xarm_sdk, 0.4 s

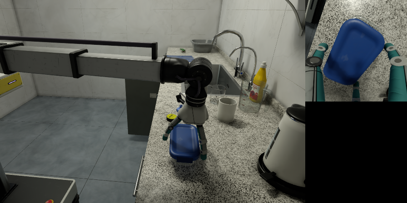R 967 -116 900, -3 10 -99, 100 0 -3, 142, tips 0 -82 147, 71 41 147, -71 41 147. Camera 900 -681 1305, -10 90 -43, 99 11 0
arm.set_servo_cartesian([966.8, -116.4, 900.0, -178.3, -5.7, 89.9])
arm.set_gripper_position(850)
arm.move_thumb(0.0, -81.9, 146.7)
arm.move_index(70.7, 40.8, 146.7)
arm.move_middle(-70.7, 40.8, 146.7)

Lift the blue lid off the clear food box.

arm.set_servo_cartesian([966.8, -116.4, 900.2, -178.3, -5.7, 89.9])
arm.set_gripper_position(821)
arm.move_thumb(0.0, -75.1, 146.7)
arm.move_index(65.1, 37.7, 146.8)
arm.move_middle(-65.1, 37.7, 146.7)
